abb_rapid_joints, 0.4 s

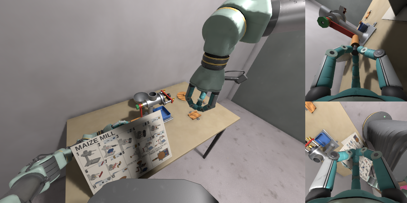R joints 138 34 -118 114 -81 93 73, 402 -152 1199, 0 0 -100, -83 56 0, 0, tips 0 -8 144, 6 1 143, -5 2 143. L joints 39 35 -66 47 -19 67 91, 596 185 846, 50 -87 0, -75 -43 -50, 14, tips 0 12 146, 14 -10 146, -14 -10 146. Torso joints 424. Base. Camera 111 2 1469, 76 1 -65, 1 -100 0
T_ROB_R: MoveAbsJ [137.8,33.7,-117.7,114.0,-81.4,93.0,72.8], vmax, fine, tool0;
T_ROB_R: g_MoveTo 0.0;
T_ROB_R: Set_thumb [0.0,-8.1,143.9];
T_ROB_R: Set_index [6.1,1.1,142.9];
T_ROB_R: Set_middle [-5.0,1.8,143.0];
T_ROB_L: MoveAbsJ [38.9,34.9,-65.6,46.7,-19.2,67.1,91.0], vmax, fine, tool0;
T_ROB_L: g_MoveTo 14.5;
T_ROB_L: Set_thumb [0.0,12.0,145.9];
T_ROB_L: Set_index [13.5,-9.6,146.0];
T_ROB_L: Set_middle [-14.2,-9.7,146.1];
Set_torso [424.5];
Set_base [0.0,0.0,0.0];

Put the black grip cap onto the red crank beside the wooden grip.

T_ROB_R: g_MoveTo 1.9;
T_ROB_R: Set_thumb [0.0,-11.3,145.0];
T_ROB_R: Set_index [8.0,2.9,144.7];
T_ROB_R: Set_middle [-7.4,3.0,144.9];
T_ROB_L: MoveAbsJ [39.4,33.6,-65.7,45.9,-19.3,66.4,91.3], vmax, fine, tool0;
T_ROB_L: g_MoveTo 0.3;
T_ROB_L: Set_thumb [0.0,6.0,142.9];
T_ROB_L: Set_index [-1.4,-4.3,138.1];
T_ROB_L: Set_middle [-0.1,-4.7,139.1];
Set_base [0.0,0.1,0.0];
